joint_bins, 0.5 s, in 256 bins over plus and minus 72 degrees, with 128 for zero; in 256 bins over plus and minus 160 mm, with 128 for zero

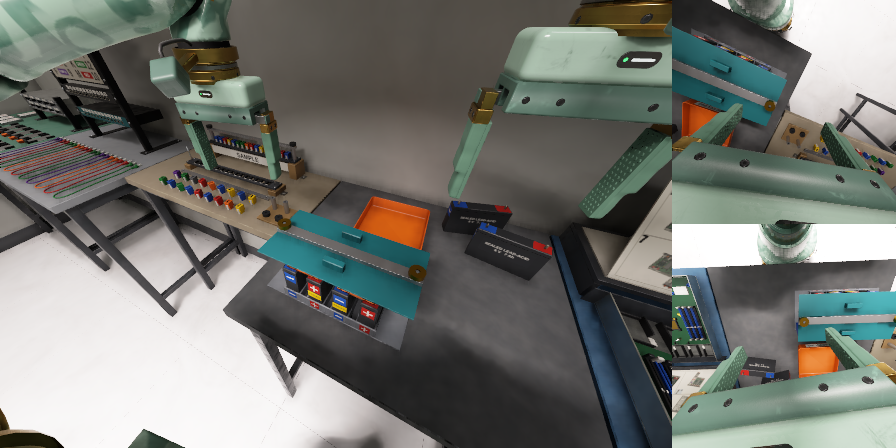R joints 138 29 -89 101 -98 127 -149, 399 -103 349, 0 0 -100, 0 100 0, 110. L joints 134 51 -97 102 164 -132 101, 454 262 301, 0 0 -100, 0 100 0, 110. Torso joints 278. Base. Head 16 41. Camera 173 24 470, 72 20 -66, 27 -96 0

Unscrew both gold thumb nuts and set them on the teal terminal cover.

128 128 128 128 128 128 128 255 128 128 128 128 128 128 128 255 128 168 139 131 128 128
